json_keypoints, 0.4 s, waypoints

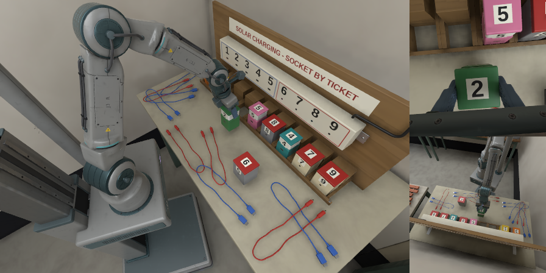R 505 215 129, 24 8 -97, 31 -95 0, 62. Base. Camera 314 -368 784, 7 60 -80, 96 -25 -10
{"arm": {"points": [475.5, 205.3, 245.4, 492.4, 253.7, 129.5, 517.4, 175.9, 129.5]}, "base": [0.0, 0.0, 0.000]}

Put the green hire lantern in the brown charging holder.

{"arm": {"points": [540.2, 266.6, 255.8, 559.2, 309.3, 139.9, 580.6, 242.9, 140.0]}}
